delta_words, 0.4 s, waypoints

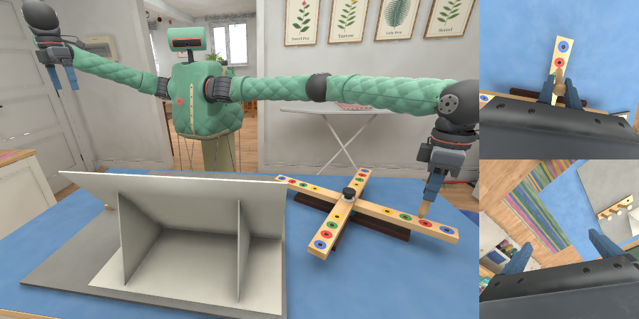R -618 53 805, 0 100 0, 87 0 -49, 110. L 434 301 431, -1 100 0, -63 0 -78, 20. Base. Camera 449, -2 41 91, 100 4 0

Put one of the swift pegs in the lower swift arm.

R right 0 L right 12 down 3 near 4 tipright 1 close 20 B500500500
